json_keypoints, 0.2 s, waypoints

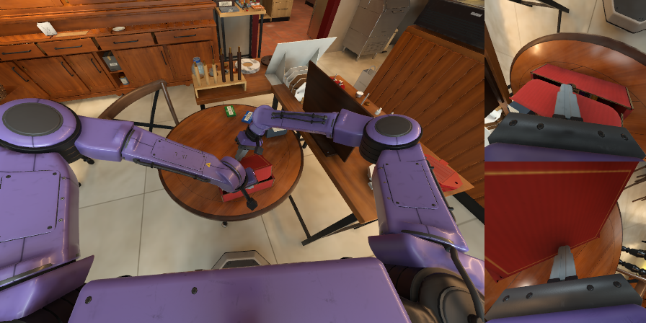R 536 -18 100, -12 45 -88, -24 85 47, 0. L 399 -53 107, 29 -34 -89, -16 91 -40, 0. Base. Head -4 55. Camera 121 -5 658, 57 -4 -82, -7 -100 0
{"right": {"points": [550.9, -72.3, 206.2, 538.4, -26.5, 95.6, 533.7, -9.5, 104.9]}, "left": {"points": [364.1, -11.9, 214.8, 397.3, -43.7, 103.5, 400.5, -61.8, 111.4]}, "base": [0.0, 0.0, 0.000], "head": [-0.069, 0.959]}

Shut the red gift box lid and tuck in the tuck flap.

{"right": {"points": [549.2, -71.8, 199.4, 537.4, -26.5, 88.5, 532.8, -9.4, 97.7]}, "left": {"points": [366.5, -11.4, 201.9, 399.6, -42.8, 90.4, 402.5, -61.0, 98.2]}, "head": [-0.071, 0.958]}
